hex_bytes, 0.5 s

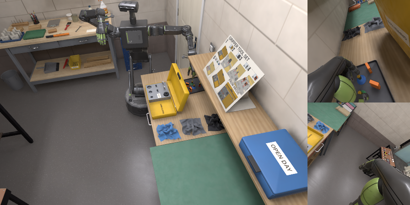R -473 892 1601, 0 100 0, 0 0 -100, 96, tips 15 -12 123, 21 106 124, 4 106 125, -13 107 122, -28 104 102. L 284 1280 1526, -23 97 -11, -42 0 91, 33, tips 15 -14 124, 15 -80 126, 6 -44 74, -10 -40 66, -22 -39 60. Base. Camera 1397, -4 73 68, 100 6 0

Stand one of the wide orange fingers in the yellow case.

7FE80880380080080000080080080080080080080080080080080080080080080092C4D19D381C80E78EA70800800800800800800800800800800800800800800800800800800
